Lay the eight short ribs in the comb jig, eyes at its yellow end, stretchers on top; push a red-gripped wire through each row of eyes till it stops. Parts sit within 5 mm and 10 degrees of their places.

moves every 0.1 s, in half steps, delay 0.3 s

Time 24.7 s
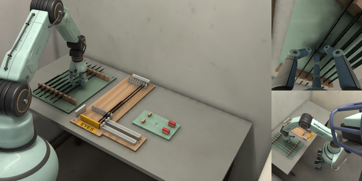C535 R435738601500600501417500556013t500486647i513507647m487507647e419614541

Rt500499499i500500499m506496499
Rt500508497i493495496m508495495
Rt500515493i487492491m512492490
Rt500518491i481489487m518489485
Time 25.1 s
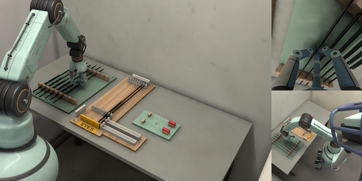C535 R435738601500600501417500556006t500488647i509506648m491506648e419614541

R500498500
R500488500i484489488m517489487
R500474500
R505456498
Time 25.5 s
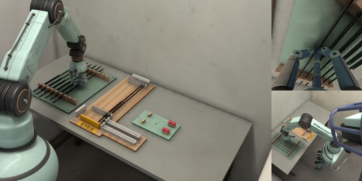C535 R435738601500600501417500556001t500490647i506505646m494505646e419614541

R514446492
R536456480
R560478468
R581492457
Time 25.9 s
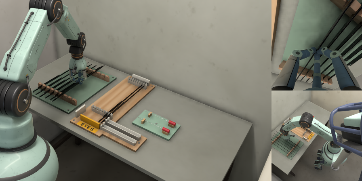C535 R435733601500600501417500556000t500490647i506505645m495505646e419611539

R590498451
R595500449
R595500449
R595500449
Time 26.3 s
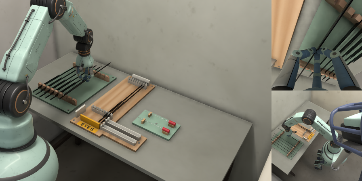C535 R447726594500600501417499556000t500490647i506505645m495505646e424605534

R593502450
R593502450
R590502451
R577506457
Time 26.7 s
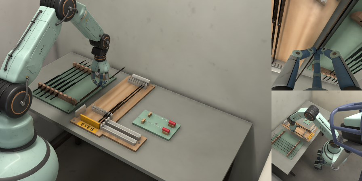C535 R468726583500600501417499556000t500490647i506505645m495505646e435605528

R557512471
R533520483
R512524492
R503514499
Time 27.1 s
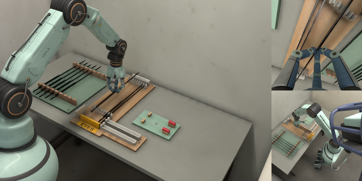C535 R487727573500600501417499556000t500490647i506505645m495505646e444606524

hold
hold
R500506500
R500514500497500501500
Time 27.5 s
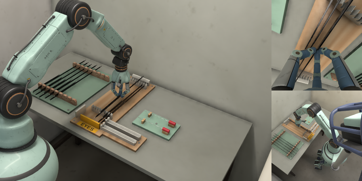C535 R492731570500600501417499556000t500490647i506505645m495505646e448609524

R500518500
R501518503499500502500m516489488
R500516500t500510494i490493492m511492492
R500514500t500500498i501499498m499499498
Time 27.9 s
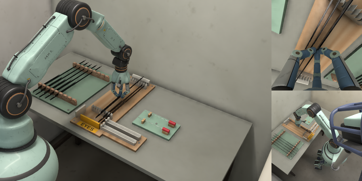C535 R492733570500600500417500556000t500490647i506505645m495505646e448610524

R500506500t500493500i508503501m491504500
Rt500493501i509504502m490504501
R500498500t500493501i509504502m490504502
R500498500t500493501i504502501m496502501
